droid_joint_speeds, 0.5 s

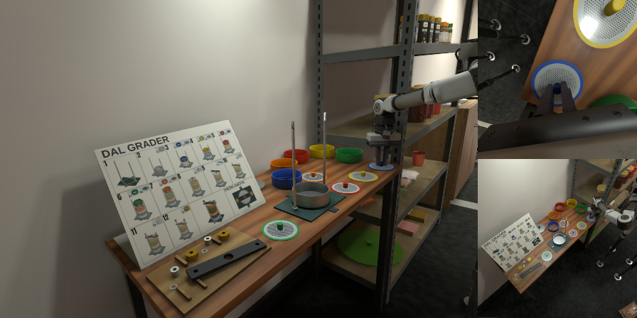R joints -107 93 111 139 -76 -75 17, 470 197 20, -1 1 -100, 77 64 0, 15. Torso joints 624. Base. Camera 74 1286 407, 73 -62 -30, -67 -74 -9

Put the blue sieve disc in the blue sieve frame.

[-0.01, 0.08, -0.22, -0.24, -0.28, -0.05, 0.29, 1.00, 0.000, 0.000, 0.000, 0.000]
